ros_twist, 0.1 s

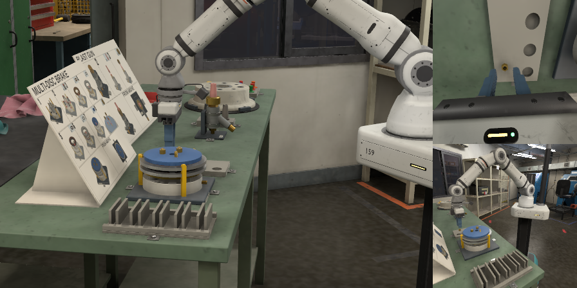R 548 -395 57, 1 -1 -100, 62 78 0, 30. Base. Camera 1468 1197 545, -54 -80 -25, -83 55 2

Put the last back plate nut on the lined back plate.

twist: {linear: {x: 0.007, y: -0.006, z: -0.077}, angular: {x: -0.04, y: -0.02, z: 0.05}}
gripper: {position: 0.030}
cmd_vel: {linear: {x: 0.000, y: 0.000}, angular: {z: 0.00}}
